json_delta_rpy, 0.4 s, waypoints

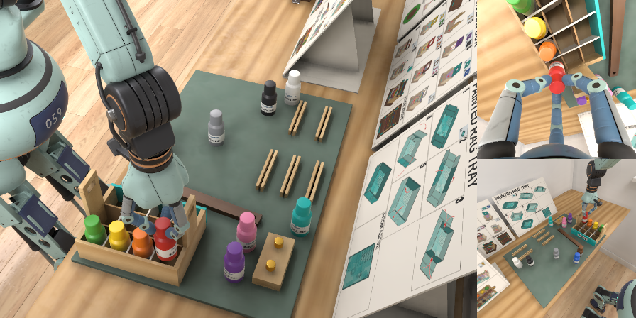R 437 -299 139, 1 0 -100, 85 53 1, 20, tips 0 -17 146, 16 9 146, -16 10 146. Base. Camera 676 -772 821, -17 68 -72, 97 26 2

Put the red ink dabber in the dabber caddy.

{"arm": {"position": {"x": -0.3, "y": -0.3, "z": -41.5}, "grip": 0.04, "thumb": {"thumb_x": 0.0, "thumb_y": 8.0, "thumb_z": -3.0}, "index": {"index_x": -10.0, "index_y": -6.0, "index_z": -5.0}, "middle": {"middle_x": 9.0, "middle_y": -5.0, "middle_z": -4.0}}, "base": {"forward": 0.1, "left": 0.1, "turn_left": 0.0}}
